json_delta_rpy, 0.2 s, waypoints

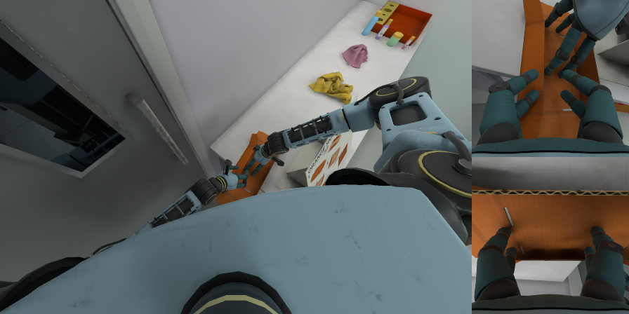R 361 -197 18, 19 18 -96, -68 73 0, 112, tips 19 -67 130, 19 67 130, -19 66 131, -19 -66 131. L 307 -101 54, 31 -68 -67, -72 -63 30, 35, tips 19 26 131, 19 -26 131, -19 -26 131, -19 25 131. Base. Head -17 66. Camera 107 -16 717, 39 -12 -91, -30 -95 0

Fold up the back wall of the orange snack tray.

{"right": {"position": {"x": 1.5, "y": -1.0, "z": -7.5}, "rotation": {"roll": -0.5, "pitch": -1.3, "yaw": -0.7}, "grip": 0.92, "thumb": {"thumb_x": 1.0, "thumb_y": 4.9, "thumb_z": 1.7}, "index": {"index_x": 0.0, "index_y": -16.0, "index_z": 5.0}, "middle": {"middle_x": 0.0, "middle_y": -0.1, "middle_z": 0.1}, "ring": {"ring_x": 0.0, "ring_y": 0.1, "ring_z": 0.1}}, "left": {"position": {"x": 2.7, "y": 1.8, "z": 18.6}, "rotation": {"roll": 2.1, "pitch": -1.9, "yaw": -0.1}, "grip": 0.32, "thumb": {"thumb_x": 0.0, "thumb_y": -0.5, "thumb_z": 0.2}, "index": {"index_x": 0.0, "index_y": -0.3, "index_z": 0.1}, "middle": {"middle_x": 0.0, "middle_y": 10.2, "middle_z": -0.7}, "ring": {"ring_x": 0.0, "ring_y": 0.2, "ring_z": 0.0}}, "base": {"forward": 0.1, "left": 0.0, "turn_left": 0.0}, "head": {"pan": 0.1, "tilt": -0.1}}
